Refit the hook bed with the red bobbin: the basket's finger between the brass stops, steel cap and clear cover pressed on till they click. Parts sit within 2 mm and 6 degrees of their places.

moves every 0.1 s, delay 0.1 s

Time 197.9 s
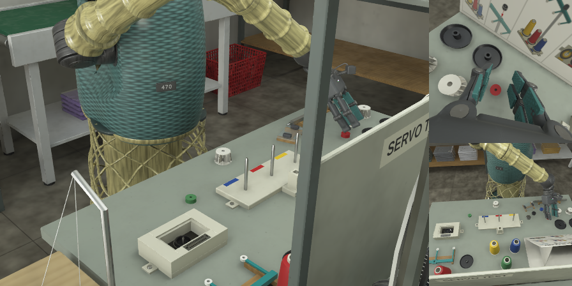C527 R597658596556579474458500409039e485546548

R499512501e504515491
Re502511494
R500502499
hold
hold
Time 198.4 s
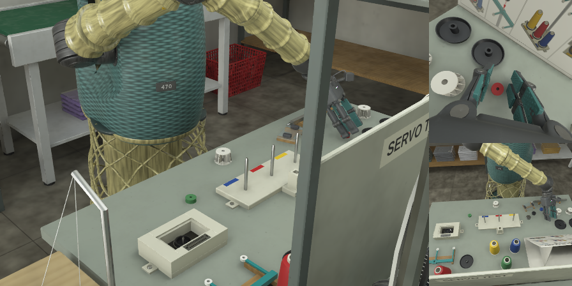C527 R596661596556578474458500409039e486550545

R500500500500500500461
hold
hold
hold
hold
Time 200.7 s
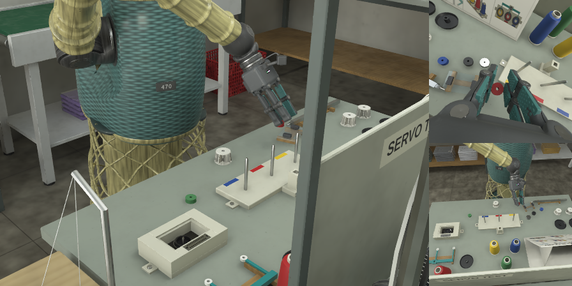C527 R542642570553579469449501414024e431530525

hold
hold
hold
R491499494500501500500
R481498486500502500500
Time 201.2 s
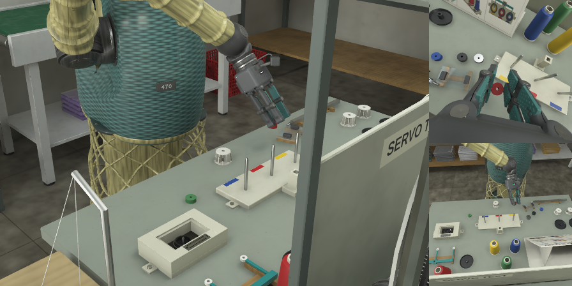C527 R540642568552579469448500414024e428530524

R471496477500502500500
R464496470500503500500
R460496463500503500500
R460496458500504500500
R461497455500504501500
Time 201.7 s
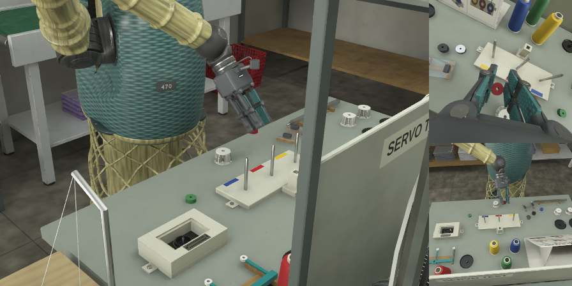C527 R522640552551579466444501417024e400531519

R464498453500504501500
R468499450500504500500
R471499448500504500500
R474499446500504501500
R476499446499504501500
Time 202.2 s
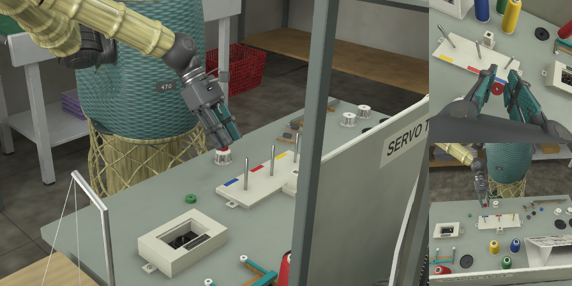C527 R504639525549579463439501421024e371537519

R479501445499504500500
R481502444500503500500
R483503443500503500500
R485503443499503500500
R486505442499504500500
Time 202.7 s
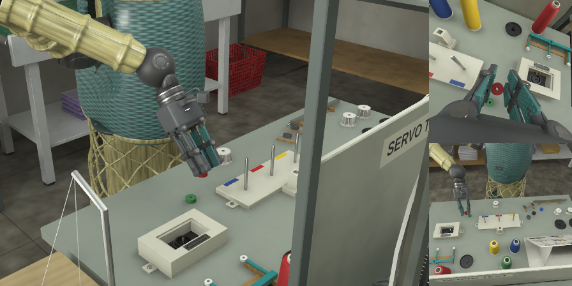C527 R494640494546579461434501425024e357544520

R487507443499504500500
R489510448499503500500
R491511455499502500500
R494513468
R497513482500501500500
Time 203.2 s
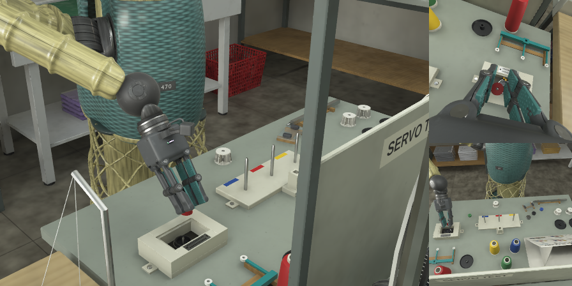C527 R488645466544579458431501428024e356550517

R499508493
hold
hold
hold
hold
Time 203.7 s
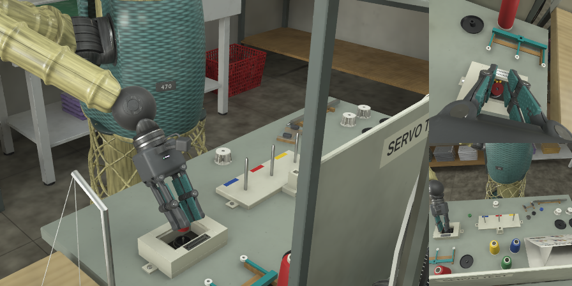C527 R487648463544579458430501429024e356551516

R501499501
hold
hold
hold
R501508500499501500500e500507496
R501516500
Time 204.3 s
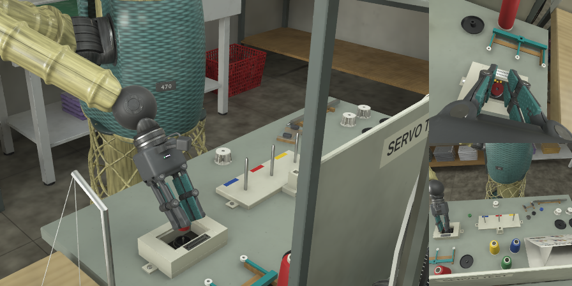C527 R488649463544579457430500429024e356552515

R501517499
R500512500
R500509501
R500508501
R500505500
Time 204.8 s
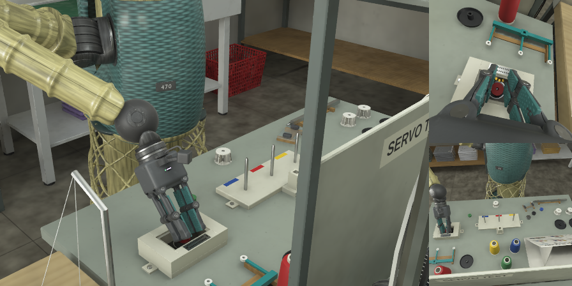C527 R488656463544579457429500429024e357556513

hold
hold
hold
R501500500500500500510
hold
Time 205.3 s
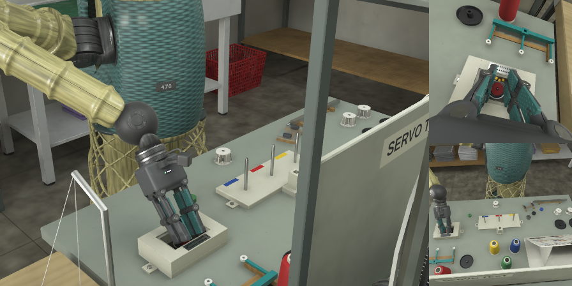C527 R488656463544579457429500429031e357556513

hold
hold
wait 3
R500489501
R501478502
R506467509500501500500
